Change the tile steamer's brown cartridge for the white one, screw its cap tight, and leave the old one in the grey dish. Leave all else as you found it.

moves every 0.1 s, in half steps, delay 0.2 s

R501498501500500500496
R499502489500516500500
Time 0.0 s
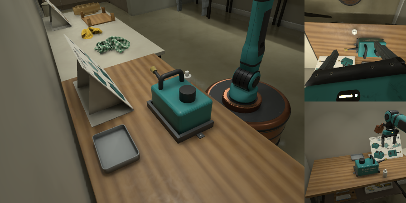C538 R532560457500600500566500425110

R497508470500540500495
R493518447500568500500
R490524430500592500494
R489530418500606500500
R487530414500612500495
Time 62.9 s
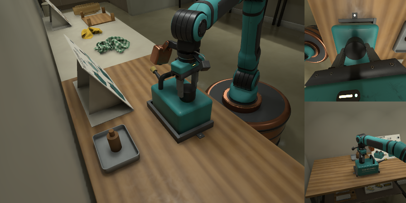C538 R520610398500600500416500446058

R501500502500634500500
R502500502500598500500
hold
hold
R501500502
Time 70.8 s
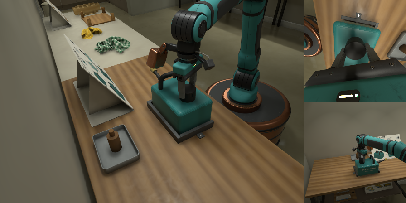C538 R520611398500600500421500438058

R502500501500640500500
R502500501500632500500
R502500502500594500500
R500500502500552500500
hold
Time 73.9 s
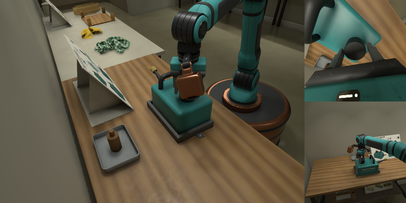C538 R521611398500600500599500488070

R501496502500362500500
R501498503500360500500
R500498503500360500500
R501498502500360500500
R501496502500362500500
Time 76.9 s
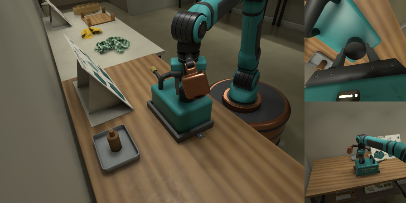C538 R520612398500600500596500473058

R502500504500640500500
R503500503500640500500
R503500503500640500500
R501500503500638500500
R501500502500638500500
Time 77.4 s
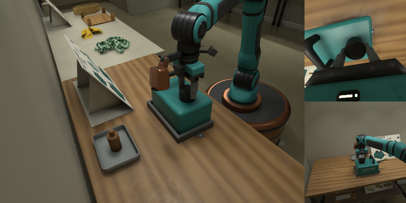C538 R520612398500600500529500404058

R502500502500640500500
R502500502500640500500
R503500501500640500500
R501500502499640498500
R501500502499640498500
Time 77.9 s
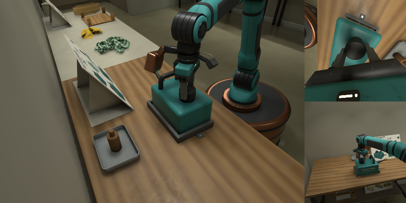C538 R520612398500600500443500418058

R502500501500638500500
R502500501500638500500
R502500501500632500500
R502500502500596500500
hold
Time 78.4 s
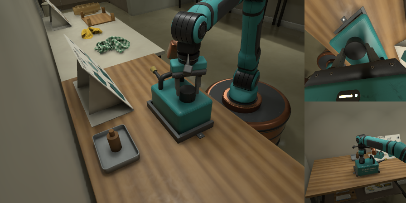C538 R520612398500600500401500512058

R501500502500520500500
hold
hold
hold
R501500502500496500512
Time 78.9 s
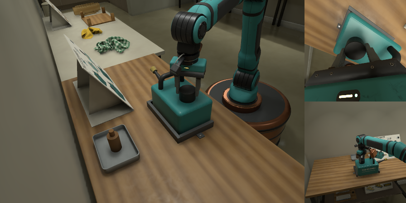C538 R520612398500600500406500535058

R501498502500488500500
R501498502500452500500
R501496502498412501500
R502496501498380501500
R502498502500366500500
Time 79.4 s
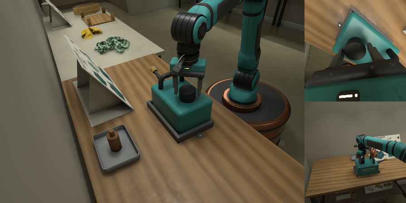C538 R520612398500600500402500522070

R502498502500362500500
R501498502500362500500
R501496503499362502500
R500496503499362502500
R501496501499362501500
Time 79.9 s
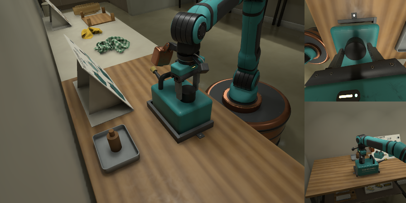C538 R521612398501600500432501426070

R501498502500362500500
R501498502500362500500
R500498502500362500500
R500498502498362500500
R501496502498362500500
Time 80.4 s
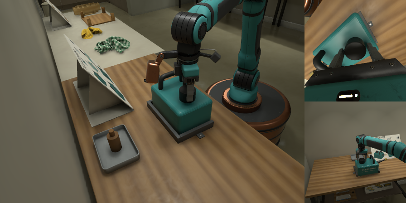C538 R520612398500600501524501403070

R501496503498362499500
R500496503500370500500
R501498501500406500500
R501498502
hold
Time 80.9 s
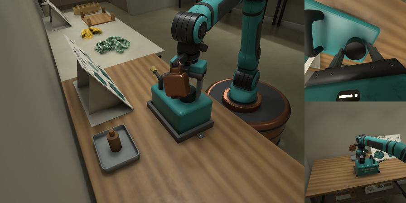C538 R520612398500600500590500456070

R501498502499496498476
hold
hold
hold
R501498502500508500500
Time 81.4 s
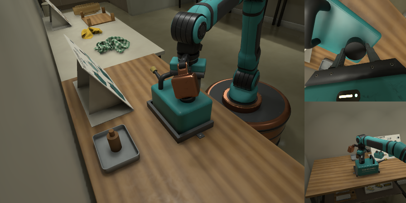C538 R520612398500600500595500469058

R501498502500544500500
R501498502500586500500
R501500502500616500500
R501500502500630500500
R501500502500634500500
R502500501500636500500
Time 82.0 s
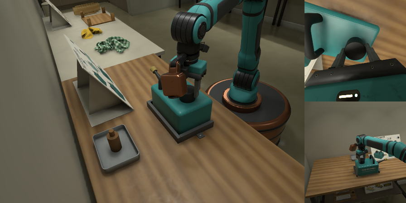C538 R520612398500600500577500436058

R501500503500636500500
R501500503500638500500
R502500502500638500500
R500500502500632500500
R501500502500610500500
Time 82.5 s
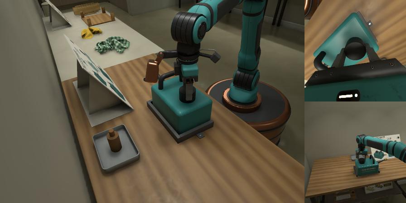C538 R520612398500600500481500402058

R501500502500584500500
R501500502500566500500
R501500501500556500500
R500500503500544500500
R502498501500498500500
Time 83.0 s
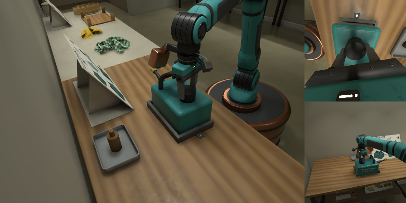C538 R520612398500600500423500436058

hold
hold
hold
hold
R500498503500506500500
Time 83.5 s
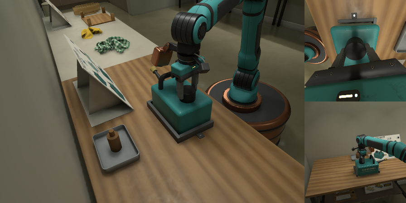C538 R520612398500600500421500439058

R500498503500516500500
R502498501500526500500
R502498501500530500500
R502498501500522500500
hold
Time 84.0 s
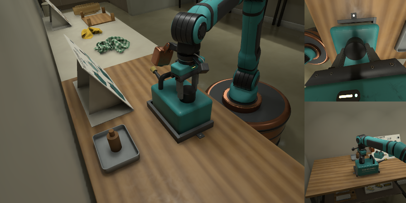C538 R521612398500600500417500444058

hold
hold
hold
R501498503500508500520
hold
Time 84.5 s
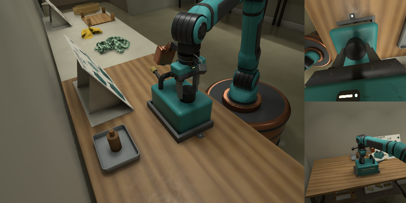C538 R521612398500600500414500448058

hold
hold
R501480503
R501448503
R502420505502494501500
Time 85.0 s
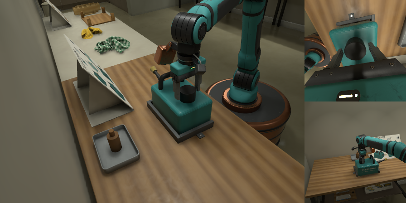C538 R520612398500600500413500451078

R504406509503480504500
R509410517509454508500
R515422525515426514500
R517434532518404520500
R519444533518392525500
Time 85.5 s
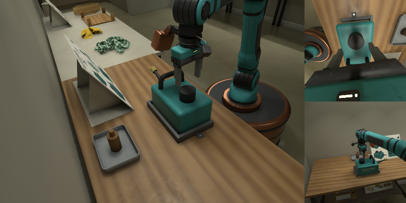C538 R521596400496600504425500434078

R519452533514388527500
R519458531510386531500
R519460530505386532500
R518462528499384533500
R521464525493384532500
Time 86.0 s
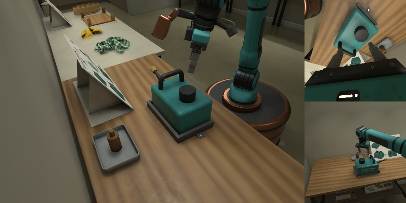C538 R525586406474596501494500400078

R524466521488384530500
R525468519484394528500
R521474516483410523500
R516480512485436514500
R509488508491464508500
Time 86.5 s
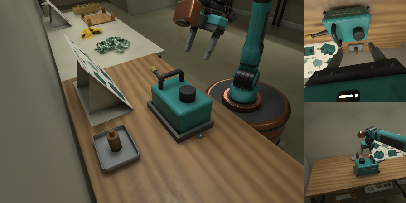C538 R530580410465589470567501425078

hold
hold
hold
R501498502
hold
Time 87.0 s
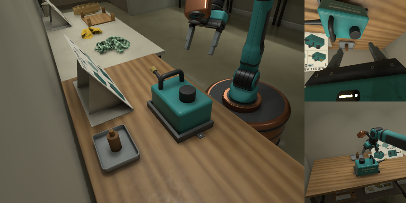C538 R531579411468586461578501437078

hold
hold
hold
hold
hold
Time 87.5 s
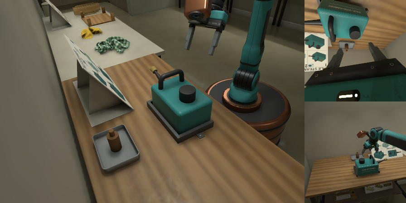C538 R531579411468586461578500437078

hold
hold
hold
hold
hold
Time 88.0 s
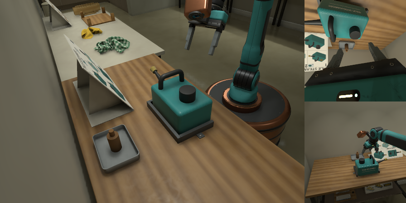C538 R531579411468586461578500437078

done
